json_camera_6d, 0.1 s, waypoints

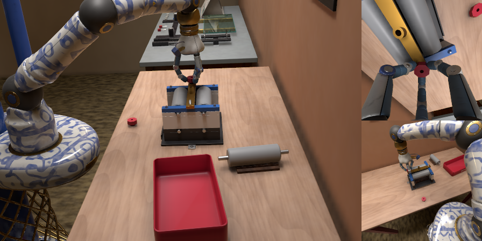R 37 -143 1356, 6 89 44, -50 -36 79, 26, tips 0 -21 146, 18 11 146, -18 11 146. Base. Camera 627, -6 -89 -44
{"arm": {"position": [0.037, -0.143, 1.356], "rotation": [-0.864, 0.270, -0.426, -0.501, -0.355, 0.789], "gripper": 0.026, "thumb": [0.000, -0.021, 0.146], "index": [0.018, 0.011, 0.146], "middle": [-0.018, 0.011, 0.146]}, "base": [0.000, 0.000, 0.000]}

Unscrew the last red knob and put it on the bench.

{"arm": {"position": [0.036, -0.147, 1.354], "rotation": [-0.148, 0.443, -0.884, -0.987, -0.005, 0.163], "gripper": 0.012, "thumb": [0.000, 0.011, 0.126], "index": [-0.019, -0.010, 0.114], "middle": [0.020, -0.012, 0.113]}, "base": [0.001, 0.000, 0.000]}
